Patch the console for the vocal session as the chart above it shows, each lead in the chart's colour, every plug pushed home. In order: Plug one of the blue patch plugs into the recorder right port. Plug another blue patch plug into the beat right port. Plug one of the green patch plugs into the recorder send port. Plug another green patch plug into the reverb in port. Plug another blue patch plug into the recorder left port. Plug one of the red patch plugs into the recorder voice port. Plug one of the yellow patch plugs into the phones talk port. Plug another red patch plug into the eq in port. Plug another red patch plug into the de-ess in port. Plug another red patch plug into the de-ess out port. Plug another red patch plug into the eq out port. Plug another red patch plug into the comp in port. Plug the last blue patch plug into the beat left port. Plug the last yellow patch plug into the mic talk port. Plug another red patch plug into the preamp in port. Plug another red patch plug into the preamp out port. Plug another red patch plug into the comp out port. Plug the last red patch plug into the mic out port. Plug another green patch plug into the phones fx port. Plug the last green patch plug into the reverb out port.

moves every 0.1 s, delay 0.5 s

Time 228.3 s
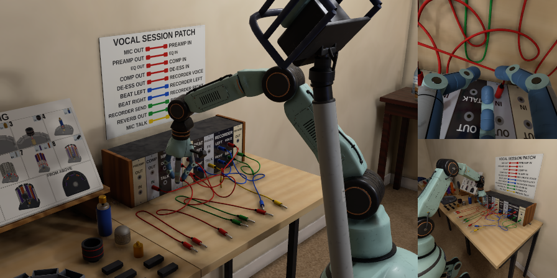C520 R475673632494600506405496469023t500481647i517510647m483510647e552583591

R537501504500547499500
R538503503500547499500
R538504503500548500500
R538506503500548500500
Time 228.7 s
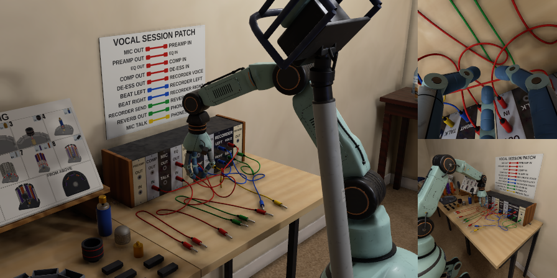C520 R492671633500600500408499540023t500481647i517510647m483510647e561577590

R537507503500547500500
R536510502500547499500
R535512501500547499500
R533514500501548499500
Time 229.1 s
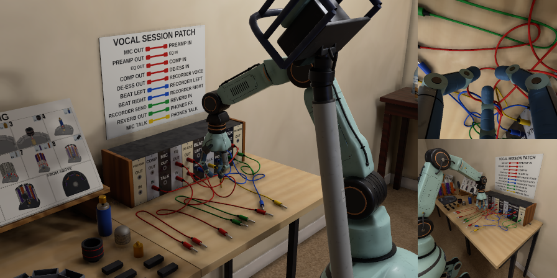C520 R508672634500600500458500591023t500481647i517510647m483510647e570571587

R529515499501547499500
R525516498500546500500
R521516497500544500500
R516516497501538499500
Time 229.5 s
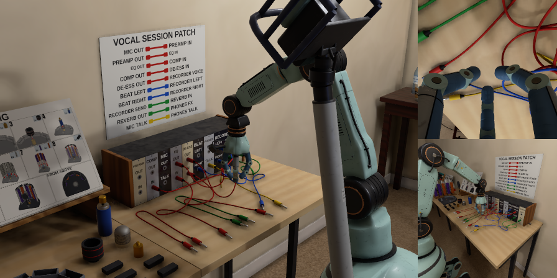C520 R524677635500600500528500596023t500481647i517510647m483510647e577568584

R512515497501531499500
R508513496500521500500
R506510497500513500500
R503507498500507500500
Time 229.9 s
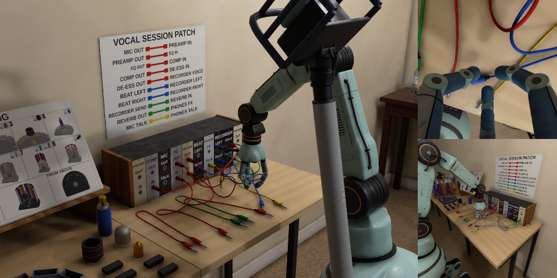C520 R535684634500600500582501557023t500481647i517510647m483510647e580567583

R501504499
R501502499
hold
hold
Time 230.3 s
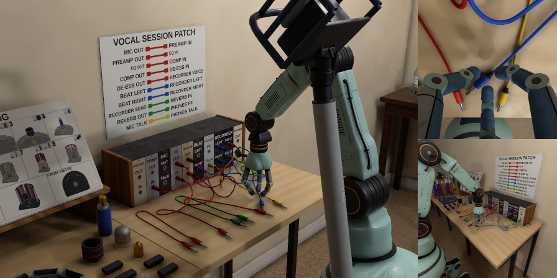C520 R539689633500600500597500525023t500481647i517510647m483510647e580568584

hold
R500500499
R502501498
R503503497
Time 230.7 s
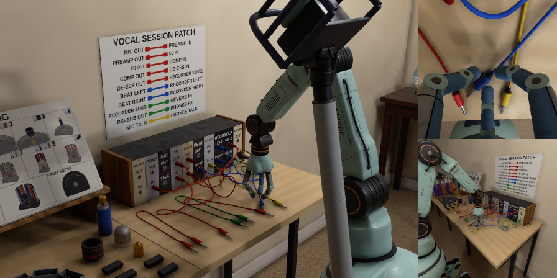C520 R540690633500600500597500523023t500481647i517510647m483510647e579568584

R503503497
R503503496500499500500
R504503496
R504503496
R503503497
R501504497
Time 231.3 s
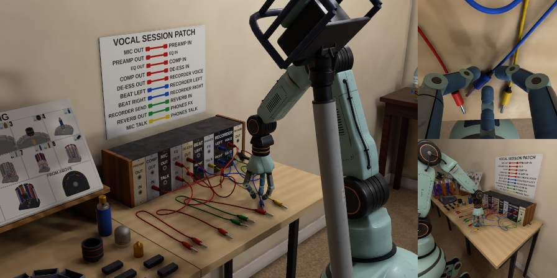C520 R541691632500600500597500523023t500481647i517510647m483510647e580567583

R500505498
R501506498
R501506498
R500505499
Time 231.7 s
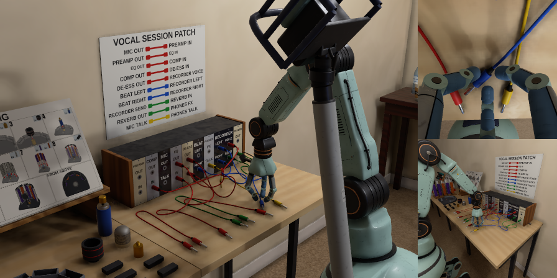C520 R542693630500600500597500524023t500481647i517510647m483510647e580567583

R500505500
R500506500
R500500500
Rm500499500
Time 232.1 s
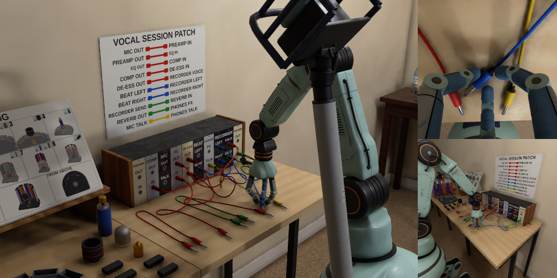C520 R543695629500600500597500524023t500481647i517510647m483510647e579568584

hold
hold
hold
hold
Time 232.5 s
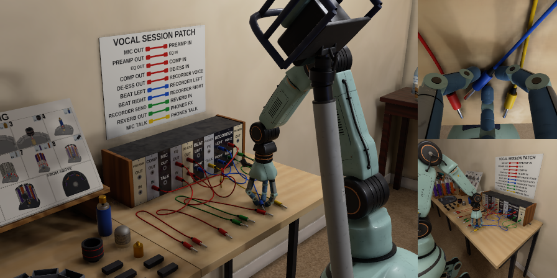C520 R543696629500600500597500524023t500481647i517510647m483510647e579568584

Rt500506500i495497500m505498500
hold
Rt500506500i495497500m505498500
Rt500505497i495497497m505496497
Rt500516490i481488487m518488487
Rt500526483i470482475m529481475
